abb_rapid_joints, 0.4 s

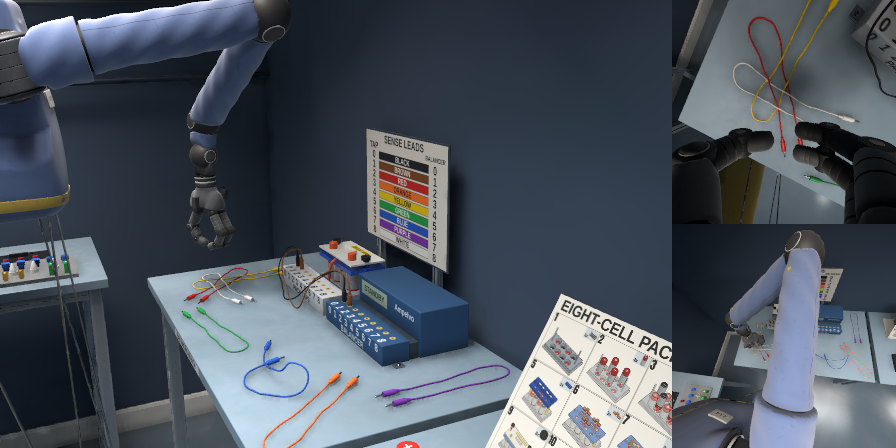R joints 103 6 -128 118 -52 -5 -102, 539 57 131, 0 -1 -100, 48 -88 1, 22, tips 0 -23 159, 15 22 160, -15 22 160. Torso joints 930. Base. Camera 89 -1854 690, 39 89 -25, 91 -41 -2
MoveAbsJ [102.6,5.7,-128.0,118.5,-52.3,-4.9,-102.0], vmax, fine, tool0;
g_MoveTo 22.3;
Set_thumb [0.0,-23.2,158.6];
Set_index [15.2,21.6,159.9];
Set_middle [-15.2,21.7,159.9];
Set_torso [929.9];
Set_base [0.0,0.0,0.0];

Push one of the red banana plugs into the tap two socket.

MoveAbsJ [99.1,5.9,-127.7,116.7,-53.1,-7.1,-114.0], vmax, fine, tool0;
g_MoveTo 22.6;
Set_index [15.2,21.5,160.0];
Set_middle [-15.2,21.9,159.8];
Set_torso [932.7];
Set_base [-0.1,0.1,0.0];
